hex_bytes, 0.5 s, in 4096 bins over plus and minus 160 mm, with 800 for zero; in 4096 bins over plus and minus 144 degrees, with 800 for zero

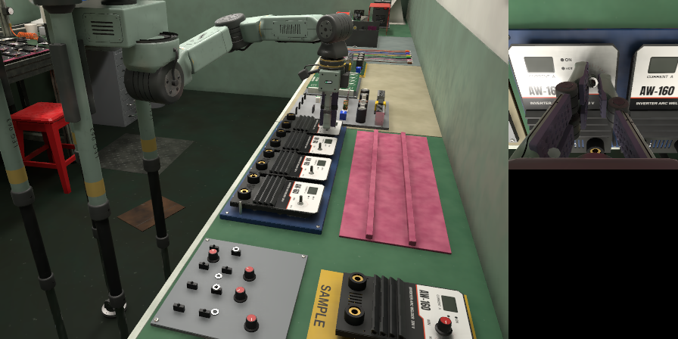R 200 402 1093, 0 100 0, -28 0 -96, 10. Base. Camera 1264, 0 45 89, 100 0 0

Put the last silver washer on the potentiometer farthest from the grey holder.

800800878800800800F01800800800
